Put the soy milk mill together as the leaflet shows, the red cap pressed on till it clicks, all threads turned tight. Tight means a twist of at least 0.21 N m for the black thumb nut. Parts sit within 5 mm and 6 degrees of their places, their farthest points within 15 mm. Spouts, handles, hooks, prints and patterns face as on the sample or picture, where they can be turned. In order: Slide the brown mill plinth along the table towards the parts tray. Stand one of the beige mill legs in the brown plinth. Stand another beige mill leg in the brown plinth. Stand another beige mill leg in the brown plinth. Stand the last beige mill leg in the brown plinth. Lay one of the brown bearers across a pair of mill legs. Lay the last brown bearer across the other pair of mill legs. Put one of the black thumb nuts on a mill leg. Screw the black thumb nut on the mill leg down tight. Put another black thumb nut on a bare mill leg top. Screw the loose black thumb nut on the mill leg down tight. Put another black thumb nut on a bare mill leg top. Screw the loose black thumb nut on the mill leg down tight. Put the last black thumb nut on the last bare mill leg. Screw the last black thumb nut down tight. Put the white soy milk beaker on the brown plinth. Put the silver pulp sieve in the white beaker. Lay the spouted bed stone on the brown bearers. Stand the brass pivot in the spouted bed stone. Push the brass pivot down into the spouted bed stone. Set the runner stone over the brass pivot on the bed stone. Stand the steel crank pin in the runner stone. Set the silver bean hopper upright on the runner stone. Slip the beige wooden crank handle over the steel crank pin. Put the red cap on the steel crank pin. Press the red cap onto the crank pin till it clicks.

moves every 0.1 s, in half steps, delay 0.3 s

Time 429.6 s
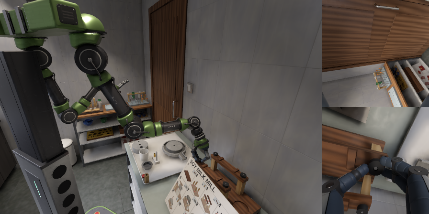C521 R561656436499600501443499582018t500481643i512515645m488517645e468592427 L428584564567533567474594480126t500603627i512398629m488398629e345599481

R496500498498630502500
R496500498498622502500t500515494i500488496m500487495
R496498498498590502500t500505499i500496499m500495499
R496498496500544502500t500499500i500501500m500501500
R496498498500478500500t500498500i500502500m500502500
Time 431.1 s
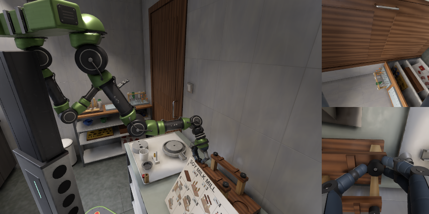C521 R561656436498600500430499572025t500477643i512519645m488520646e466593426 L428584564567533567474594480126t500603627i512398629m488398629e345599481

R498498498502456496500t500524489i500481492m500480492
R498498498502522498500t500531483i500476489m500475488
R498498498500576500500t500528485i500478490m500477489
R498498498500614500500t500528486i500477490m500475489
R498498498498628500500i500476490
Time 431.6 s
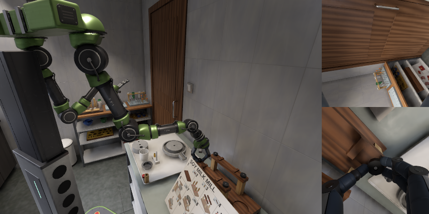C521 R561656436500600500403500526018t500481643i512516645m488517645e459596423 L428584564567533567474594480126t500603627i512398629m488398629e345599481

R498498498498630500500
R496498498498630500500
R496498498498630500500
R496498498498630500500t500527487i500478490m500477490
R496498498498630500500
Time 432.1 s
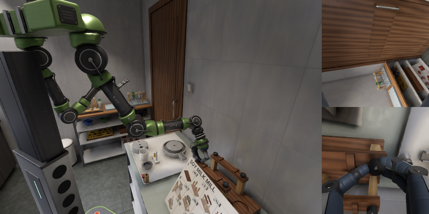C521 R561656436500600501468499595017t500481643i512515645m488517645e471591428 L428584564567533567474594480126t500603627i512398629m488398629e345599481

R496498498498624502500t500520492i500484494m500483494
R496498498498590502500t500507497i500494498m500494498
R496496496498544502500t500499500i500501500m500501500
R496496498500476500500t500498500i500502500m500502500
R498498498500422500500
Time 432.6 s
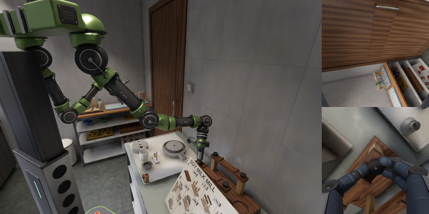C521 R561656436500600501550500587019t500480643i512516645m488517645e487580431 L428584564567533567474594480126t500603627i512398629m488398629e345599481

R498498498500384500500
R498498498500372498500
R498496498500368498500
R498496500500368498500t500501499
R498496500498368498500
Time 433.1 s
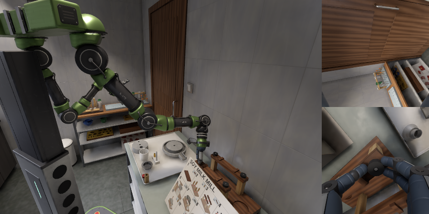C521 R561656436499600501499499600024t500478643i512519645m488519645e479586430 L428584564567533567474594480126t500603627i512398629m488398629e345599481

R498498500500368498500
R498498500500368498500
R498498500500376498500m500499499
R498496498500412496500
hold
